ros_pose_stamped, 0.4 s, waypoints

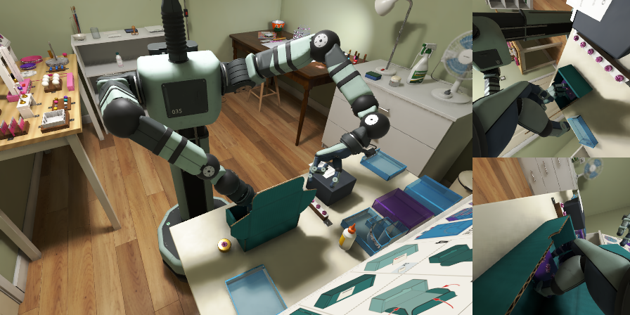R 489 149 23, 33 6 -94, -15 99 0, 35, tips 10 7 104, 12 71 105, 5 37 53, -9 36 47. L 516 308 170, 55 -48 -68, 77 60 20, 31, tips 13 -9 104, 13 -69 105, 5 -37 62, -8 -34 55. Base. Camera 919 -78 670, -73 24 -63, 31 95 0
right_pose: {position: {x: 0.4891, y: 0.1486, z: 0.0235}, orientation: {x: -0.075, y: 0.982, z: 0.015, w: 0.170}}
right_gripper: {position: 0.0349}
right_thumb: {thumb_x: 0.0101, thumb_y: 0.0068, thumb_z: 0.1045}
right_index: {index_x: 0.0122, index_y: 0.0714, index_z: 0.1053}
right_middle: {middle_x: 0.0054, middle_y: 0.0373, middle_z: 0.0528}
right_ring: {ring_x: -0.0086, ring_y: 0.0363, ring_z: 0.0471}
left_pose: {position: {x: 0.5157, y: 0.3081, z: 0.1696}, orientation: {x: 0.437, y: 0.806, z: -0.088, w: 0.390}}
left_gripper: {position: 0.0310}
left_thumb: {thumb_x: 0.0126, thumb_y: -0.0091, thumb_z: 0.1044}
left_index: {index_x: 0.0130, index_y: -0.0690, index_z: 0.1052}
left_middle: {middle_x: 0.0050, middle_y: -0.0365, middle_z: 0.0620}
left_ring: {ring_x: -0.0083, ring_y: -0.0339, ring_z: 0.0550}
base: {forward: 0.0000, left: 0.0000, turn_left: 0.000}

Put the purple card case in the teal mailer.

right_pose: {position: {x: 0.4886, y: 0.1479, z: 0.0220}, orientation: {x: -0.075, y: 0.983, z: 0.014, w: 0.168}}
right_gripper: {position: 0.0415}
right_thumb: {thumb_x: 0.0105, thumb_y: 0.0016, thumb_z: 0.1045}
right_index: {index_x: 0.0121, index_y: 0.0775, index_z: 0.1052}
right_middle: {middle_x: 0.0053, middle_y: 0.0374, middle_z: 0.0535}
right_ring: {ring_x: -0.0084, ring_y: 0.0364, ring_z: 0.0475}
left_pose: {position: {x: 0.5159, y: 0.3083, z: 0.1695}, orientation: {x: 0.436, y: 0.806, z: -0.088, w: 0.390}}
left_gripper: {position: 0.0308}
left_thumb: {thumb_x: 0.0127, thumb_y: -0.0088, thumb_z: 0.1045}
left_index: {index_x: 0.0131, index_y: -0.0692, index_z: 0.1052}
left_middle: {middle_x: 0.0050, middle_y: -0.0366, middle_z: 0.0621}
left_ring: {ring_x: -0.0083, ring_y: -0.0339, ring_z: 0.0551}
base: {forward: -0.0001, left: 0.0000, turn_left: 0.000}
